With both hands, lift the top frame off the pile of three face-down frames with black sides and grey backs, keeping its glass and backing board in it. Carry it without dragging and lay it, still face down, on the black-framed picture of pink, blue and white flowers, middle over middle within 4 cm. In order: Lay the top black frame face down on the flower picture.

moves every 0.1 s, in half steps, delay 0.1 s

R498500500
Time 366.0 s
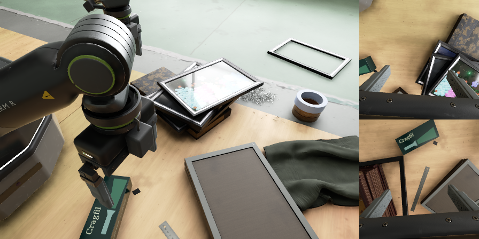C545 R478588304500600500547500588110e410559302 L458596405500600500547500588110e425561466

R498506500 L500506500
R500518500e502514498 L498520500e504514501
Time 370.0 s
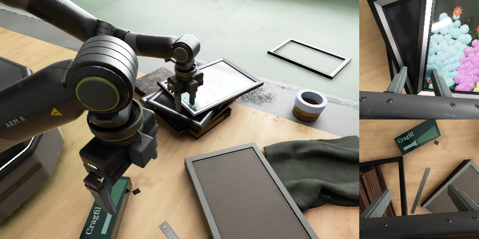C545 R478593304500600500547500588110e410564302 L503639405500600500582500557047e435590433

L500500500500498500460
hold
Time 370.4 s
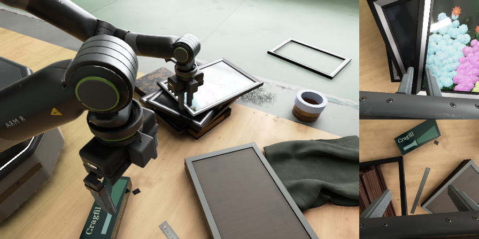C545 R478593304500600500547500588110e410564302 L503639405500600500582500557022e435590433

L490500488
L481500473
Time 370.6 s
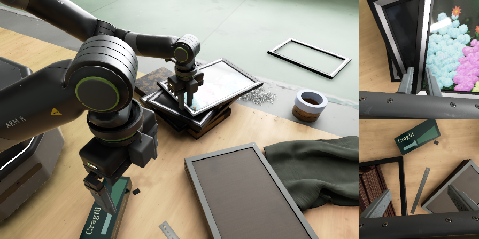C545 R478593304500600500547500588110e410564302 L502639404500600500582500557022e435590433

L474500462
L467500454
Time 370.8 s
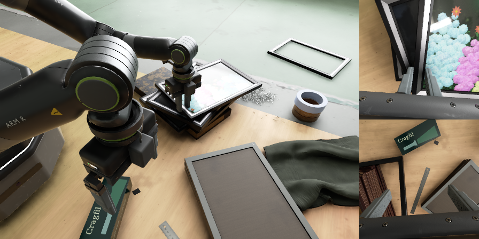C545 R478593304500600500547500588110e410565302 L500639401500600500582500557022e434592432

L466500452
L466500452
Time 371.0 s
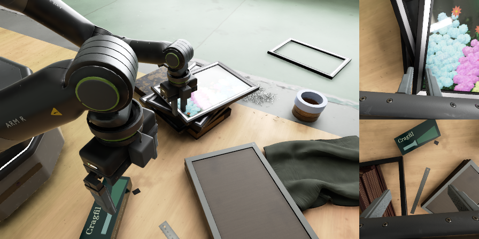C545 R478593304500600500547500588110e410565302 L496639396500600500582500557022e432594429

L466500450
L469500452
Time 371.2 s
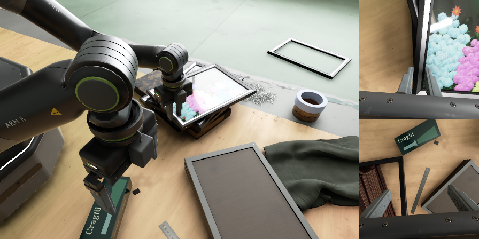C545 R478593304500600500547500588110e410565302 L492639391500600500582500557022e430597426

L474500462
L479500473500500500518
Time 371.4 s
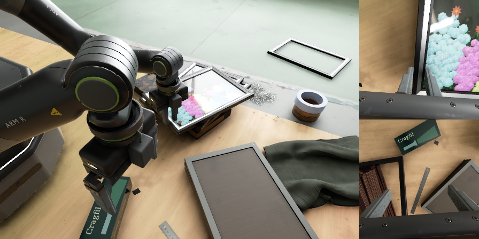C545 R478593304500600500547500588110e410564302 L489639386500600500582500557022e428599423

L489500485
hold
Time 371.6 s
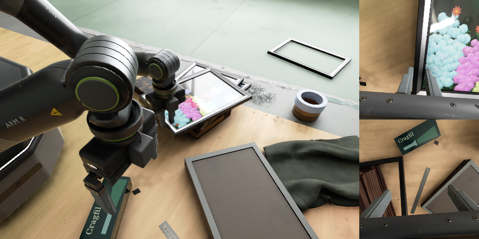C545 R478593304500600500547500588110e410564302 L487639383500600500582500557022e427601420

hold
hold
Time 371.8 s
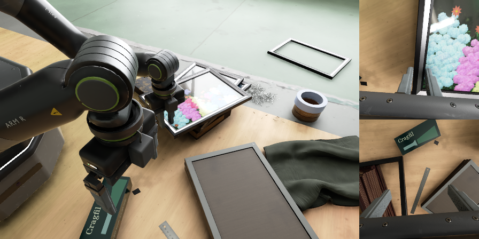C545 R478593304500600500547500588110e410564302 L487639383500600500582500557030e426601420

hold
hold
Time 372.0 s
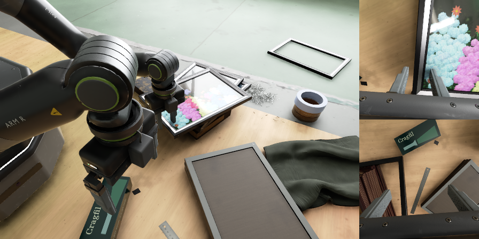C545 R478593304500600500547500588110e410564302 L487639383500600500582500557040e426601420

hold
R513514505504502493495 L506480493
R527528508507506485479 L512460482500502500504
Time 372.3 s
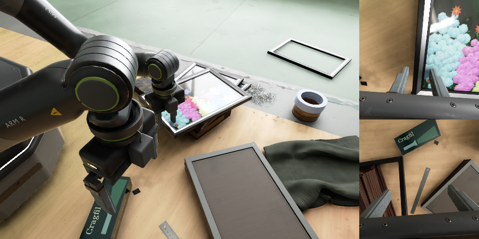C545 R478593304500600500547500588110e410564302 L487639383500600500582500557040e426601420

R539538510513510478500 L521462470500512500500
R546540512516512475460 L525478462500524500507
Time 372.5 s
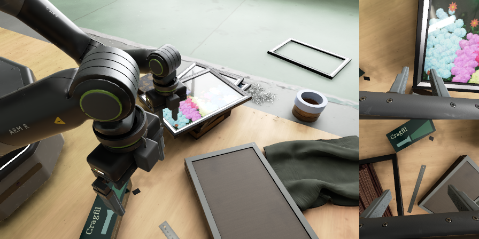C545 R482597305507600504549493587110e409566302 L489633380500600500583500556040e429600419

R548542515516514473460 L525490460500532500500
R550540515519516471460 L522498466500534500500
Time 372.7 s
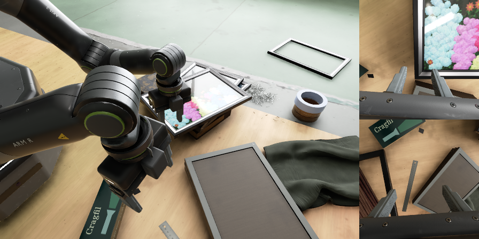C545 R488602307517598509553483583082e408568301 L492631376500600500588500547047e432599414

R548538513519516471469 L519502471500536500500
R547534510519518471480 L518504473500536498503
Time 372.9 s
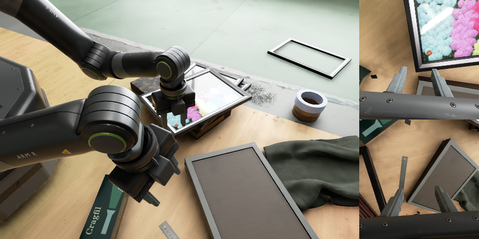C545 R493606309528595514555472579053e407570301 L494632373499600500594501534047e434598410

R543530509520520472500 L518506473500536498500
R541526507520520474500 L518508473500536500500
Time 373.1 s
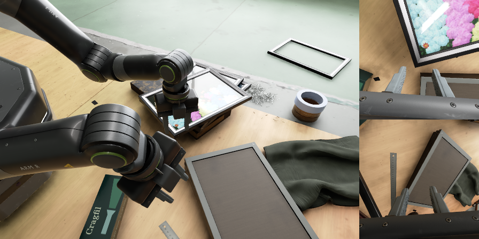C545 R498610310539590519557461572040e405572301 L496632370500600500598500521050e436598407

R538522504520520474500 L516508475500536500500
R534520501520520474500 L515510477500536498500
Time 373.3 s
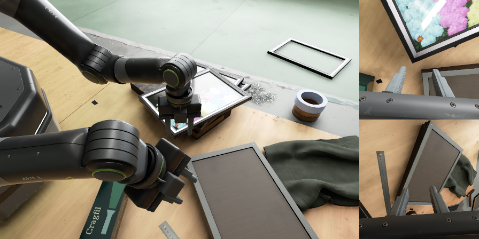C545 R503612310548585522558450565040e404575300 L498633367499600500600501507050e437597403

R531518499520522476500 L515512477500536498500
R529516496519522478500 L516514475500536500500
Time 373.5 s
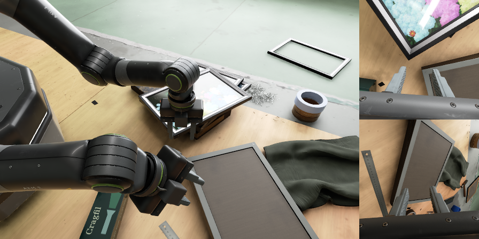C545 R506614310558578524557440556040e402577300 L500634364500600500600500493050e438597400

R526514493521522478500 L515516477500534500500
R523514491521522478500 L515520477500534500500
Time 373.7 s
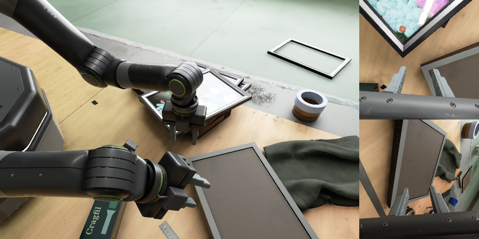C545 R510616310566571524557432546040e401579300 L502636361500600500598500479050e439596397

R519510488519522478500 L515524477498534500500
R515508487516520481500 L512528480500530500500
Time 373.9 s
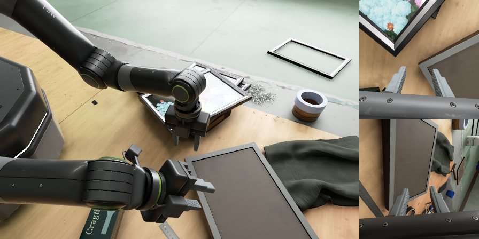C545 R512617309574563523554424536040e399581300 L503638359499600500594501467050e440595394

R511508488514516485500 L509532486500522498500
R506506489509512488500 L506534489500516498500
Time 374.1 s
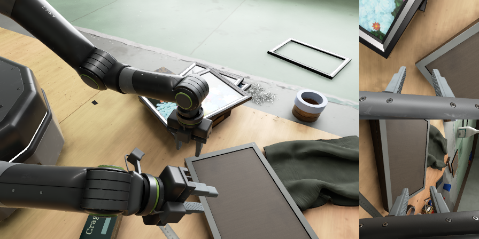C545 R514618307580557521551418527040e397583300 L505641357499600500590501457050e441594392

R504502493 L503524495
R500500498502502498500
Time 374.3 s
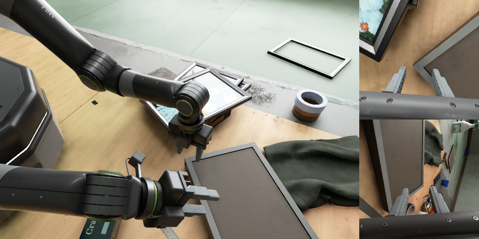C545 R514619306582553520549416523040e396584300 L505645356500600500588501452050e441594390

hold
hold
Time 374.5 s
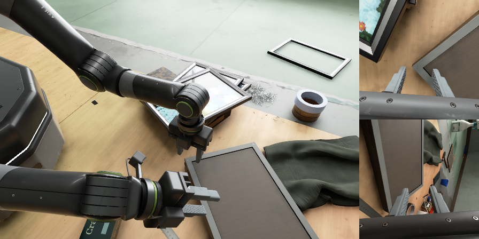C545 R514619306583553520549415522040e396584300 L505645356500600500588500452050e441594390

L500514500
L500526500
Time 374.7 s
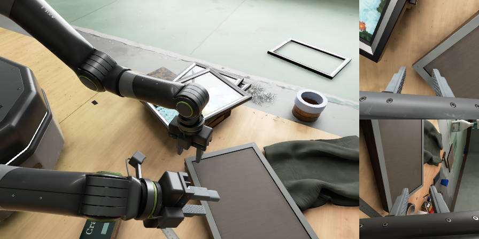C545 R514619306583553520549416522040e396584300 L505645356500600500588500452050e441594390

L498528500
L498522500
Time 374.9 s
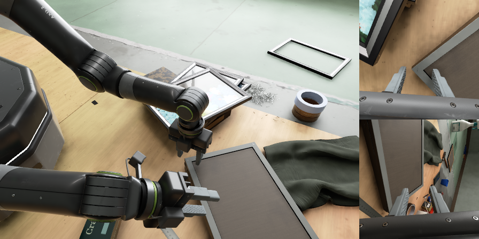C545 R514619306583553520549416522040e396584300 L505649356500600500588500453050e441594390

L500516500
L500510500
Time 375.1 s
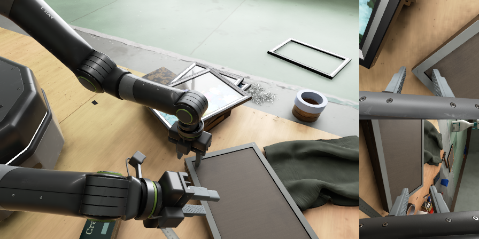C545 R514619306583553520549416522040e396584300 L505651356500600500588500453050e440594389

L500508500
hold
hold
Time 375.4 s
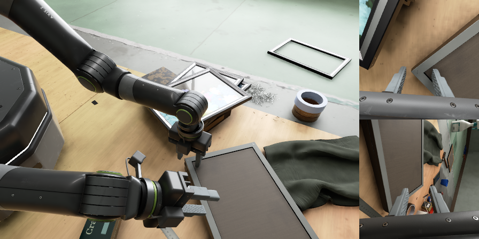C545 R514619306583553520549416522040e396584300 L505651356500600500588500452049e440594389

L500504500
L500502500500500500460
L500502500500500500460
L500502500500500500460
hold
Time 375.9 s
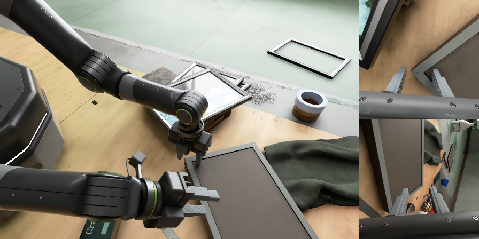C545 R514619306583553520549416522040e396584300 L505651356500600500588500452050e440595389

hold
L498502502500500502464
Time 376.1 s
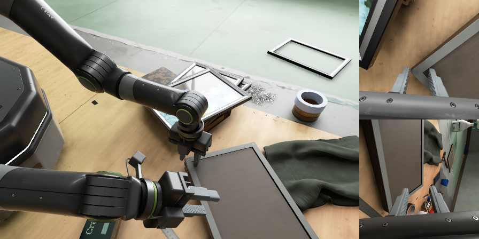C545 R514619306583553520549416522040e396584300 L505651355501600500588499452034e440594389

L498500500
L496494499499500504500
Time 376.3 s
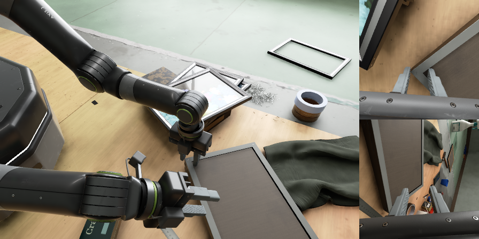C545 R514619306583553520549416522040e396584300 L505651356500600499588500452033e440594389

L496484499498500508500
L498468500499500514500
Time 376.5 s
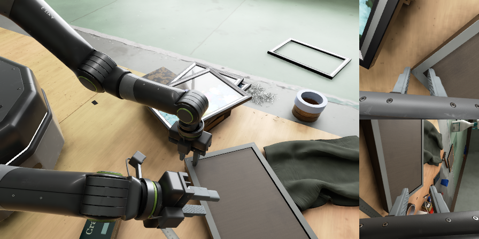C545 R514619306583553520549416522040e396584300 L505650355499600499588501452033e440594390

L497458497498500518500
L493452492498498520500
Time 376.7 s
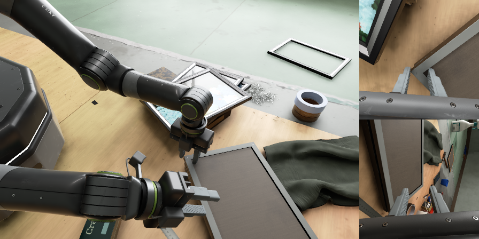C545 R514619306583553520549416522040e396584300 L505647355493600498588506453033e443592389

L488452487495496521500
L487452483493494521500
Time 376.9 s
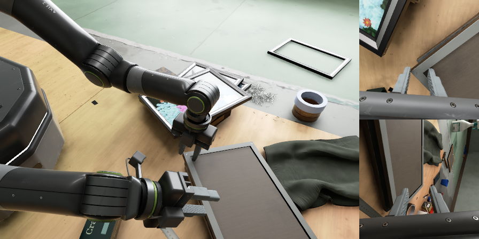C545 R514619306583553520549416522040e396584300 L504641354485599497588512454033e446589389

L487454483491492521500
L488456481492492519500
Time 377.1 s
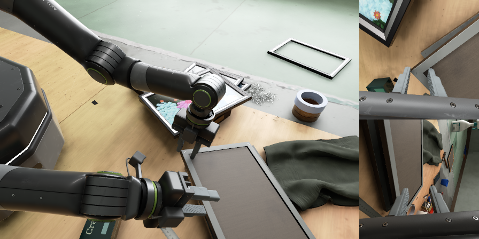C545 R514619306583553520549416522040e396584300 L502636352476597494588518456033e449587388

L490458481492492519500
L492458482492492519500
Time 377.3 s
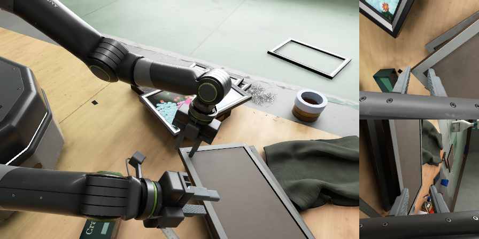C545 R514619306583553520549416522040e396584300 L501632350469595490588524458033e451584388

L495460485490492518500
L500464490490494518500
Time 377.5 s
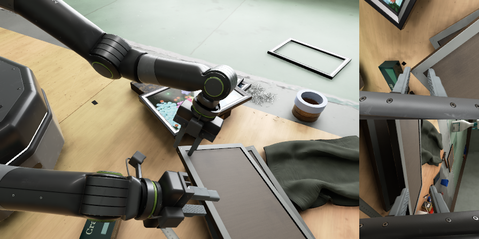C545 R514619306583553520549416522040e396584300 L500627348462592486587530460033e454581387

L505470495490496516500
L508476500491498512500
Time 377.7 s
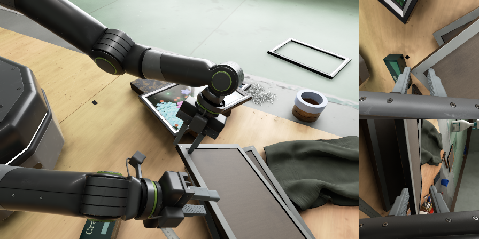C545 R514619306583553520549416522040e396584300 L500624348456588482585535461033e456577386

L509484504492498508500
L505490503495500505500
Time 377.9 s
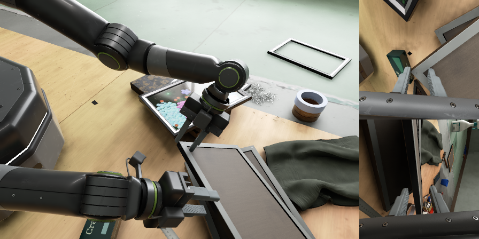C545 R514619306583553520549416522040e396584300 L501622348452585479584538461033e459574386

L502496500498500500500
hold
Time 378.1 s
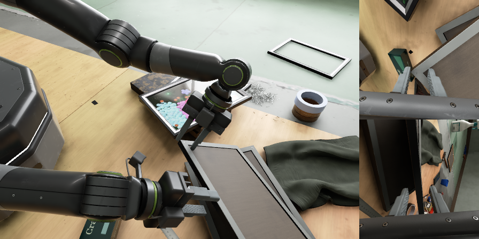C545 R514619306583553520549416522040e396584300 L502621348451584478583539460033e460571386

hold
R510508502
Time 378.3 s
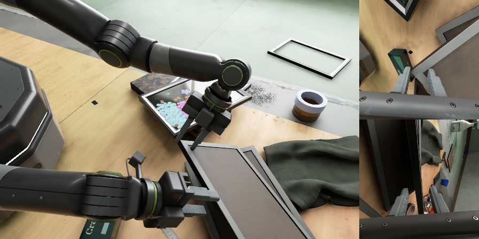C545 R514619306583553520549416522040e396584300 L501621348451584478583538460033e460572386

R520514504502500498500
R523514505
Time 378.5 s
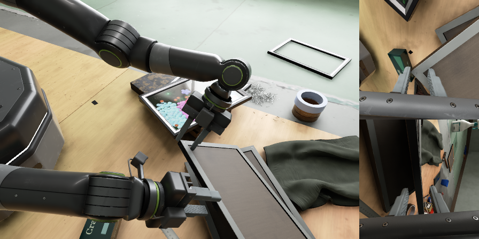C545 R516620307583553520549415522040e397583300 L501621348451584478584538460033e460572386

R520514504
R516510503
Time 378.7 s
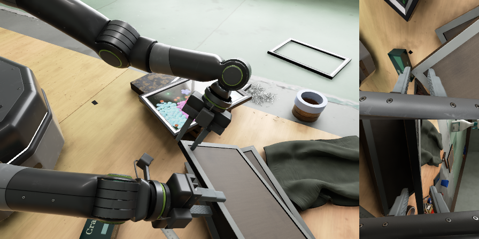C545 R518621307583552520548415521040e401579298 L502621348451584478584538460033e460572386

R512508503
hold
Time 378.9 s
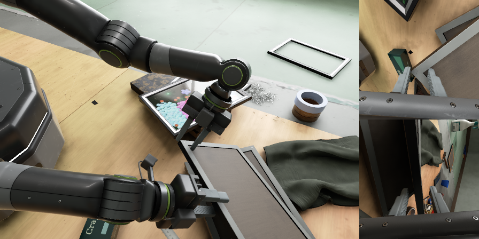C545 R520623307583552520548415521040e404575297 L502621348451584478584538460033e460572386

hold
hold
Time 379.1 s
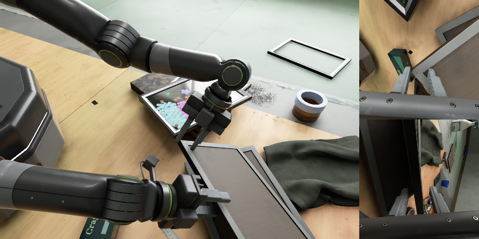C545 R521623307583552520548415521040e405573297 L502621348451584478584538460033e460572386

R500500500500500500473
hold
